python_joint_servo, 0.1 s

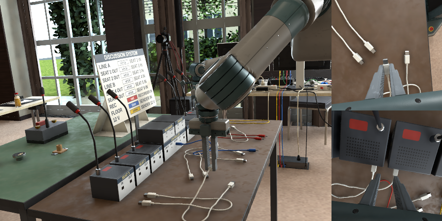R joints 52 42 -71 92 62 -83 46, 593 -277 83, 0 0 -100, 2 -100 0, 34. L joints 38 58 -77 127 49 -80 -24, 374 287 69, 0 0 -100, -100 5 0, 14. Torso joints 886. Base. Camera 46 1338 516, 41 -89 -21, -91 -40 -8
right.servo_j([0.903, 0.732, -1.241, 1.609, 1.082, -1.447, 0.803])
right.gripper.move(0.034)
left.servo_j([0.655, 1.013, -1.343, 2.215, 0.854, -1.404, -0.414])
left.gripper.move(0.014)
torso.move(0.886)
base.move(0.000, 0.000, 0.000)

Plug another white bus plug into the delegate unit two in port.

right.servo_j([0.880, 0.867, -1.219, 1.623, 1.129, -1.399, 0.641])
left.servo_j([0.672, 0.985, -1.226, 2.098, 0.955, -1.439, -0.099])
left.gripper.move(0.000)
